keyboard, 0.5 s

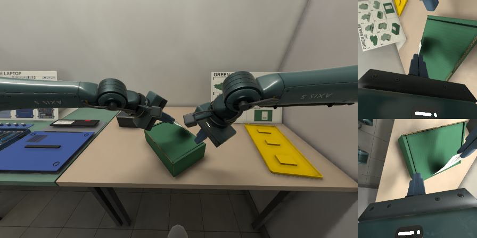R 66 269 297, -26 90 34, -54 -43 73, 0. L -31 239 369, 61 64 46, -51 77 -39, 0. Base. Camera 407, 0 54 84, 100 0 0

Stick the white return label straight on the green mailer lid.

R> a20 f13 w50 L> a21 f44 s16 x1
